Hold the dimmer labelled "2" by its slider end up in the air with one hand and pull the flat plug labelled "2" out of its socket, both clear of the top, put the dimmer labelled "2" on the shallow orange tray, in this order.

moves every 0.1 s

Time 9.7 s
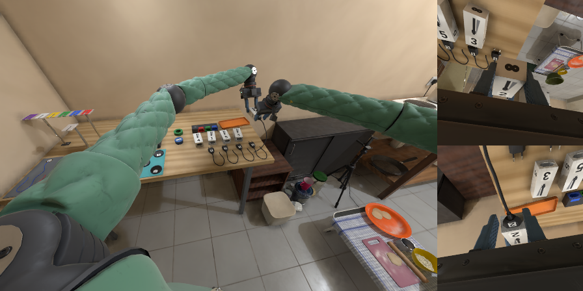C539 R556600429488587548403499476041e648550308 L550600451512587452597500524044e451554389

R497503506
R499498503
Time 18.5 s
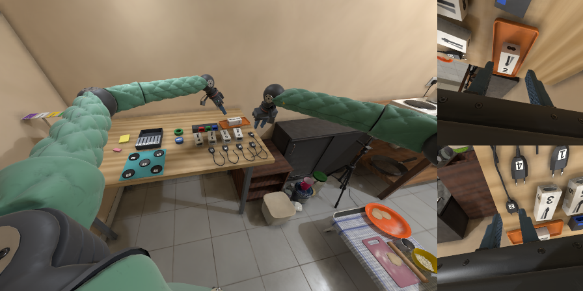C539 R556610426492595530403499476028e643552313 L509609470546588516468500595054e388553376

hold
R500498498
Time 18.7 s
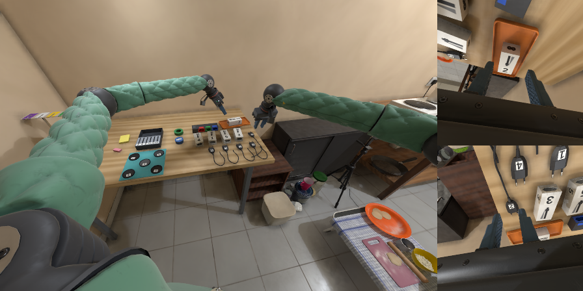C539 R556610426492595530403499476028e643552313 L509609470546588516468500595054e388553376

hold
hold
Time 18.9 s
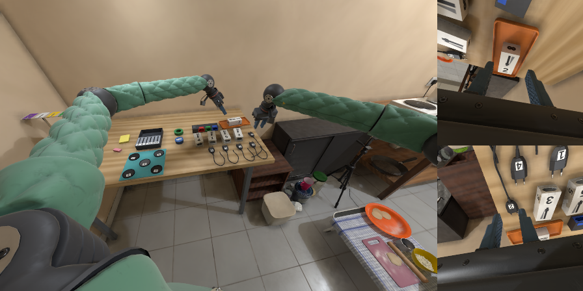C539 R556610425492595530403499476028e643552313 L509609470546588516468500595054e388553376

hold
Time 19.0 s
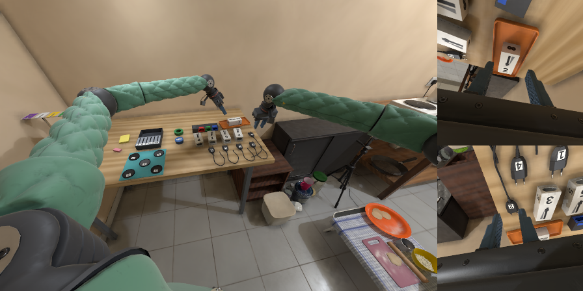C539 R556610425492595530403499476028e643552313 L509609470546588516468500595054e388553376

hold
hold
hold
hold
hold
hold
hold
hold
hold
hold
hold
hold
hold
L500497499
done
